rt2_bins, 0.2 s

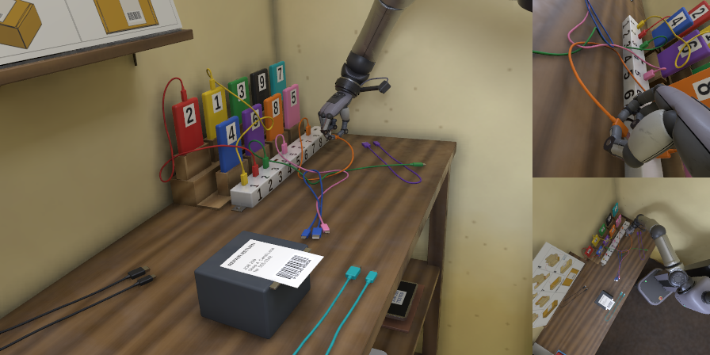R 4 -632 36, 0 1 -100, 98 -18 0, 2, tips 15 29 90, 15 49 91, 6 37 55, -8 35 48. Base. Camera 894 117 419, -61 -70 -38, -73 68 -8

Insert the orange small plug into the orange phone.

0 131 127 138 142 125 105 255 129 130 127 129 126 127 128 129 127 128 129 127 128 128 128
